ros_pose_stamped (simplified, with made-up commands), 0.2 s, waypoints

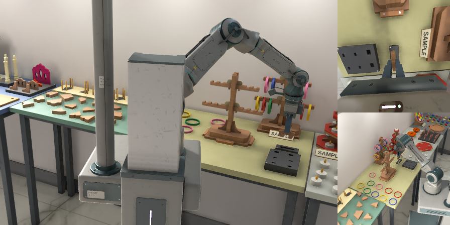R 425 -493 99, 1 1 -100, 94 -33 1, 10. Base. Camera -1018 -86 692, 93 6 -36, 8 -100 4
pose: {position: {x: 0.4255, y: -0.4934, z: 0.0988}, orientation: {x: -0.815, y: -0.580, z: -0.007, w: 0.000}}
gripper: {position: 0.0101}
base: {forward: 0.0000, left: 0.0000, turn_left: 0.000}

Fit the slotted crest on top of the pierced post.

pose: {position: {x: 0.4252, y: -0.4660, z: 0.1486}, orientation: {x: -0.814, y: -0.580, z: -0.015, w: 0.006}}
gripper: {position: 0.0003}
